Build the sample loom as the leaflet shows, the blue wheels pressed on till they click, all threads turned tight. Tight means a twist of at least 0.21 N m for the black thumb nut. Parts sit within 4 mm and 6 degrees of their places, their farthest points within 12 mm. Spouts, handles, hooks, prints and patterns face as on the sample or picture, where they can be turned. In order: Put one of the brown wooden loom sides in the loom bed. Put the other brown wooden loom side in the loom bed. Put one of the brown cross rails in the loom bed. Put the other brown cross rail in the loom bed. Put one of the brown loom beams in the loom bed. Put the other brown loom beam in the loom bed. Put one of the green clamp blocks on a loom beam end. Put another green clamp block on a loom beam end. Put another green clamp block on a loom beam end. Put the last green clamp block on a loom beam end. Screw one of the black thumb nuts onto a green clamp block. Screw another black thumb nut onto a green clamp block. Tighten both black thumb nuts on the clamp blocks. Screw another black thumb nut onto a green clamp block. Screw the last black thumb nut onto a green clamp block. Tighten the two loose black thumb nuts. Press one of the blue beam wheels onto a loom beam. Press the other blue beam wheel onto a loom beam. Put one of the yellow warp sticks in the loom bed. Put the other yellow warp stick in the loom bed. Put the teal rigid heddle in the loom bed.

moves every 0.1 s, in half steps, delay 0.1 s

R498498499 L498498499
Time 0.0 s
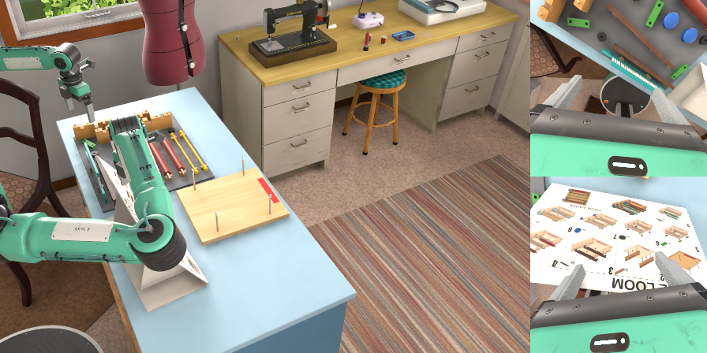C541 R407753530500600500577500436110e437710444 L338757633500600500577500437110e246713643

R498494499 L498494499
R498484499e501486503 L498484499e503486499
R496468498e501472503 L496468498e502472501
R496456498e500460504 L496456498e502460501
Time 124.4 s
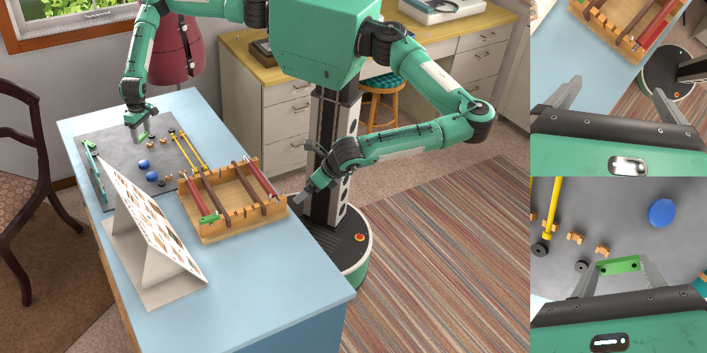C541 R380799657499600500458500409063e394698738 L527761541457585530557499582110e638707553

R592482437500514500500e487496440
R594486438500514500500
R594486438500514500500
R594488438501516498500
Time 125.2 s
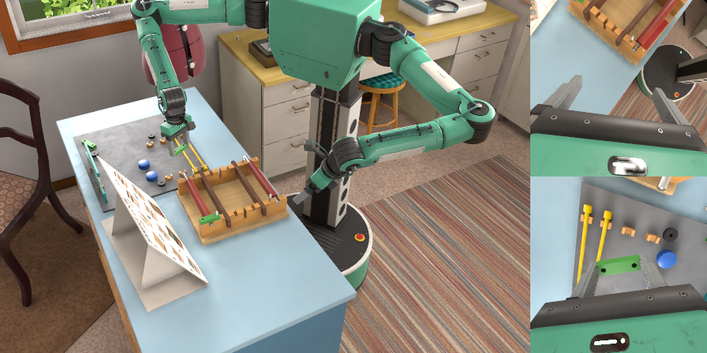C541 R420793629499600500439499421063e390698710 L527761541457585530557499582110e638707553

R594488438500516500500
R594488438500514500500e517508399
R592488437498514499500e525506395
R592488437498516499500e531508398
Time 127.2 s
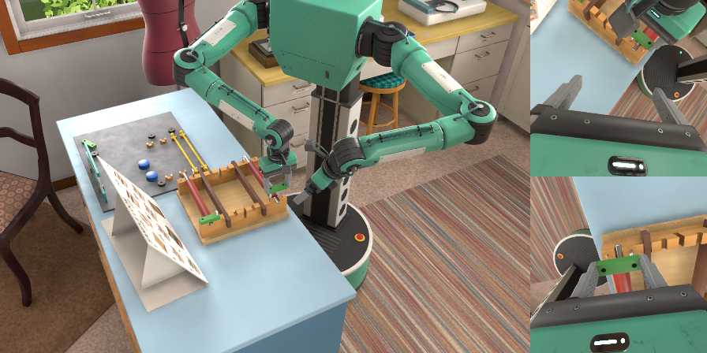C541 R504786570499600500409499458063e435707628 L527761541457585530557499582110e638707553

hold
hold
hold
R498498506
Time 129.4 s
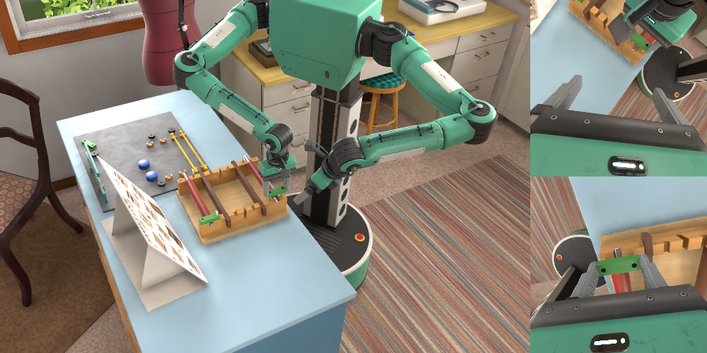C541 R503790570499600500409499458063e436709628 L527761541457585530557499582110e638707553

R498516504
R500514504
R499512502
R499512502
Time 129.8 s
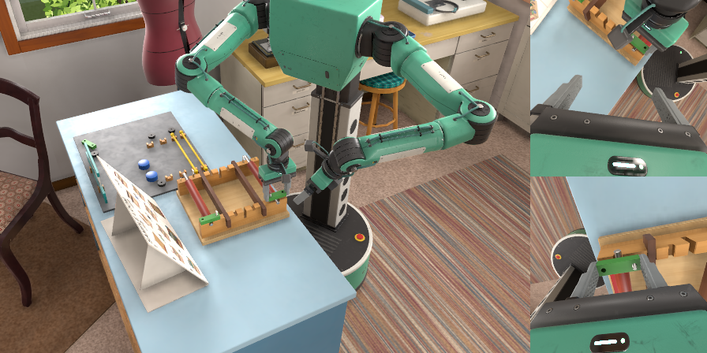C541 R503794570498600501409499458063e437712628 L527761541457585530557499582110e638707553

R499512502
R501504503
R498500504
hold
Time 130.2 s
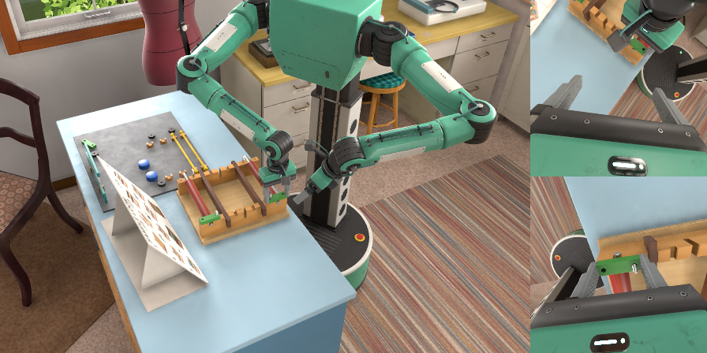C541 R503796570498600500409499458063e437713628 L527761541457585530557499582110e638707553

hold
hold
R500500504500500500510
hold
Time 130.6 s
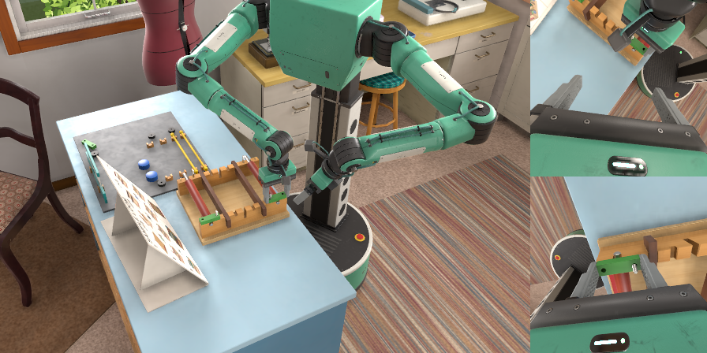C541 R503796570498600500409499458063e437713628 L527761541457585530557499582110e638707553

hold
R499498502
R499490502
R497474503
R482456512498504499500e476472509
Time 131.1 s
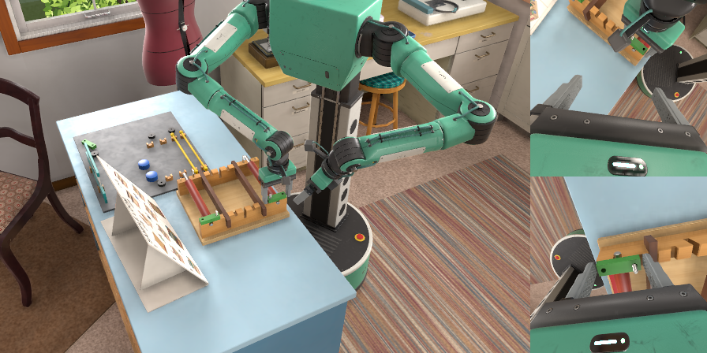C541 R503796570498600501409499458073e437713628 L527761541457585530557499582110e638707553

R457442525500508500500e456458522
R433444539500512500500
R416458549500514500500
R408474552501516498500
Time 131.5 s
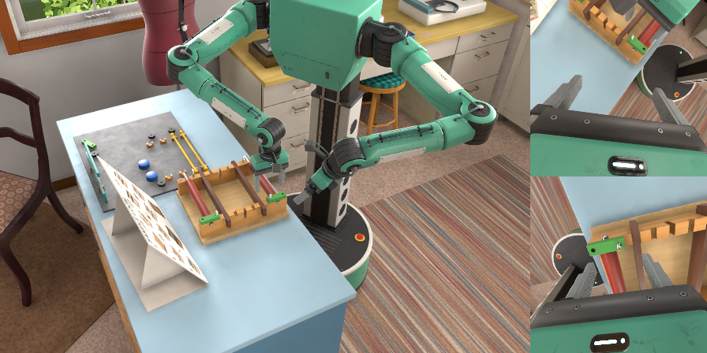C541 R495785574498600500407499463073e428705633 L527761541457585530557499582110e638707553

R405486553501516498500e428484571
R405494553500516500503
R405498553502516501500
R405502555502516501500
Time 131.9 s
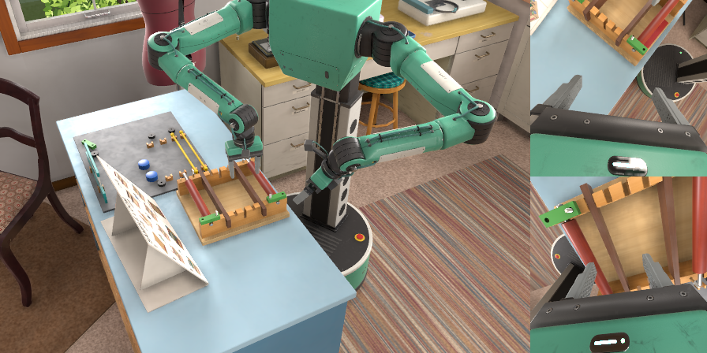C541 R475782585499600500403499474076e412702649 L527761541457585530557499582110e638707553

R405506555500516500500e451496579
R404508552500516500500e454492582
R404506552500516500500e461494581
R405506553499516502500
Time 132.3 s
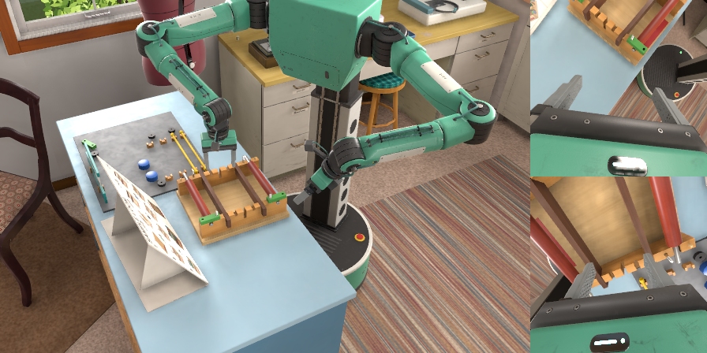C541 R454783596499600500401499486076e400701667 L527761541457585530557499582110e638707553

R405508553499516502500
R405510553500516500500
R405508553500516500500e480494576
R405506553500516500500
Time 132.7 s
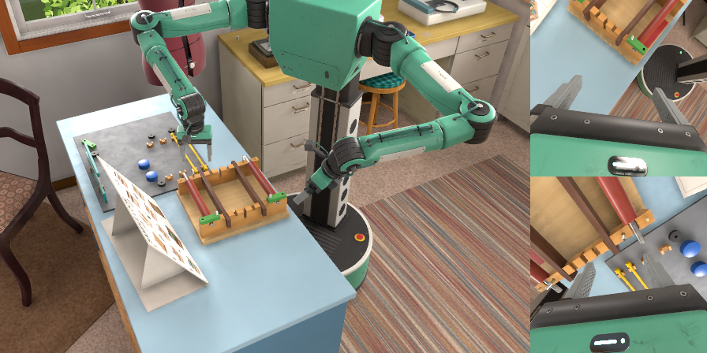C541 R433785608499600500400499498076e393701686 L527761541457585530557499582110e638707553

R406506551500516500500
R406508551502516501500
R405508553502516501500e496496561
R405508553500516500500e497492562
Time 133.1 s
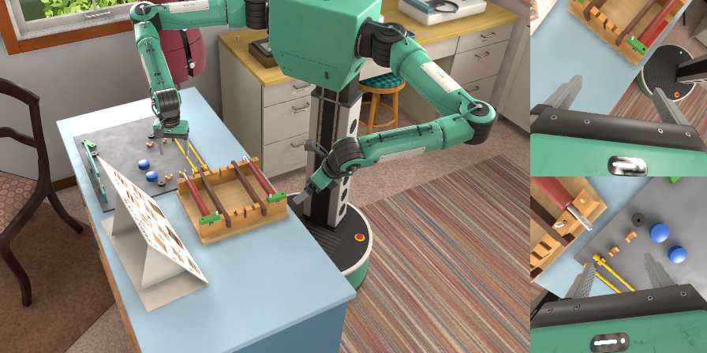C541 R413787619499600501401499510076e390700703 L527761541457585530557499582110e638707553

R406508551499516502500
R406508551499516502500
R406506551500516500500
R405506553500516500500
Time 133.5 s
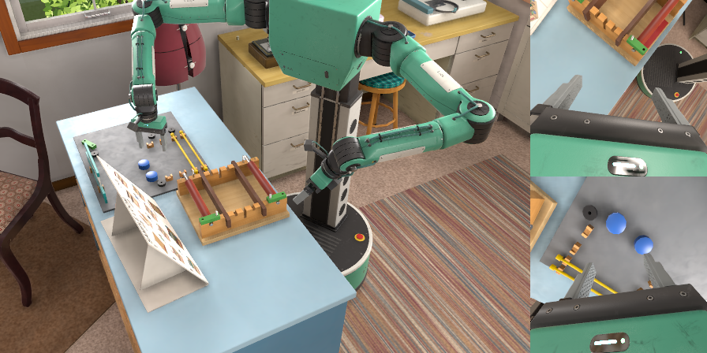C541 R392789630499600501402499522076e390699716 L527761541457585530557499582110e638707553

R408508552499516502500
R408508552499516502500e502498520
R406506551500516500500
R406506551500516500500
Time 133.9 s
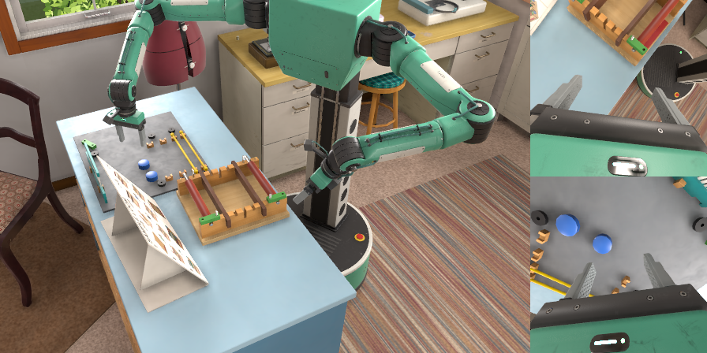C541 R372791642500600501406500534076e391699725 L527761541457585530557499582110e638707553

R408510552501516503500
R406508551499516502500
R406510551500516500500
R408512552500516500500e496508479
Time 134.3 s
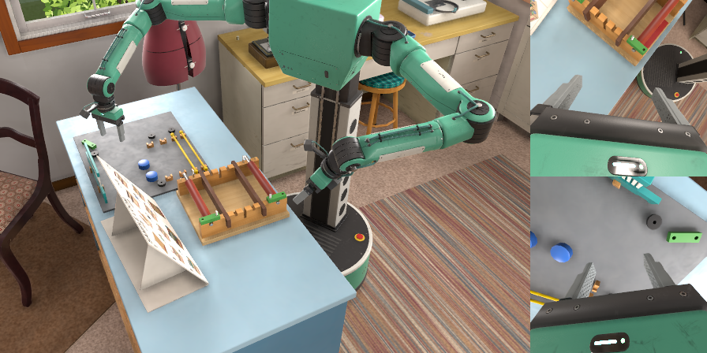C541 R351793653500600501411500545076e392701728 L527761541457585530557499582110e638707553

R409514550499516502500
R415516546501514503500
R428522541501512503500
R448522530499510502500
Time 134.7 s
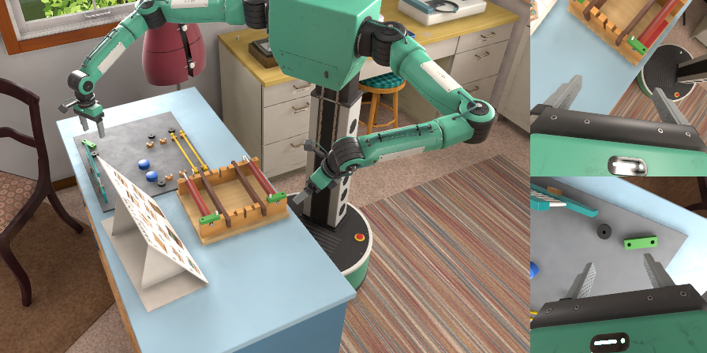C541 R331797664500600501416500555076e391703724 L527761541457585530557499582110e638707553

R471520518499506502500
R488514508
hold
hold
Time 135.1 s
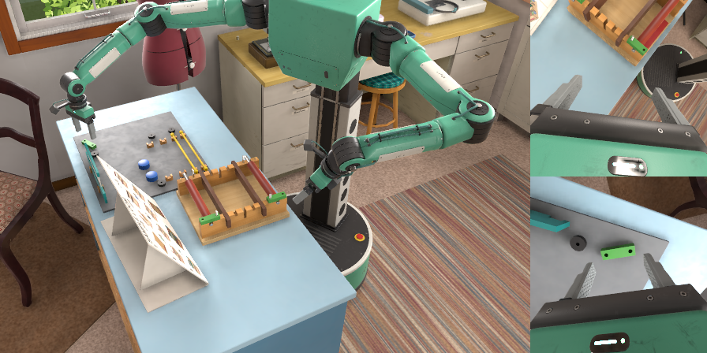C541 R323801668500600501419500559076e391708719 L526761541457585530557499582110e638707553

hold
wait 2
R504496500
R505496498
R504496500
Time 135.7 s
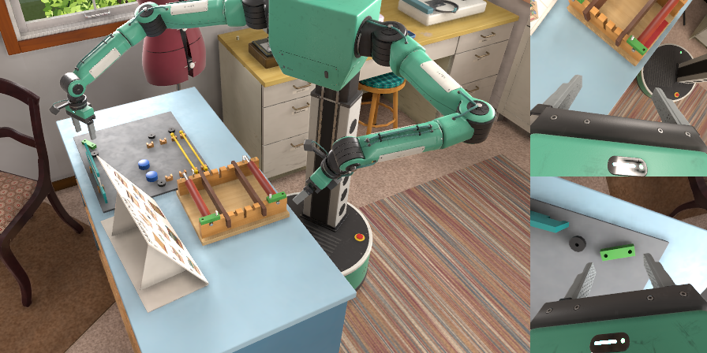C541 R323801668500600501419499559076e391708719 L527761541457585530557499582110e638707553

hold
hold
R502510501
R502526501500502500500
